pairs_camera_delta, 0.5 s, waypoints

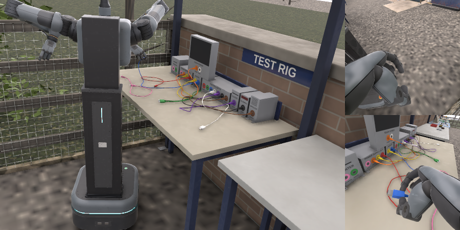R -211 -395 2298, 29 69 67, 62 40 -68, 4, tips 17 31 107, 25 57 110, 6 46 62, -14 43 56. L -850 -361 2068, -53 77 36, -25 -55 80, 18, tips 17 -22 108, 26 -70 109, 6 -44 75, -13 -40 67. Base. Camera 1568, 7 -91 -41

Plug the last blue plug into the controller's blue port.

R: position x=+0 y=+0 z=+0 grip=-4 thumb thumb_x=+2 thumb_y=+10 thumb_z=-5 index index_x=-1 index_y=-11 index_z=-7 middle middle_x=+0 middle_y=-1 middle_z=+1 ring ring_x=+0 ring_y=+0 ring_z=+1 | L: position x=+1 y=-1 z=+1 rotation rx=-0.4 ry=+0.5 rz=+0.3 grip=+1 thumb thumb_x=+0 thumb_y=+0 thumb_z=+0 index index_x=+1 index_y=+0 index_z=+0 middle middle_x=+0 middle_y=+0 middle_z=+0 ring ring_x=+0 ring_y=+0 ring_z=+0 | base forward=-10 left=+1 turn_left=-8.0
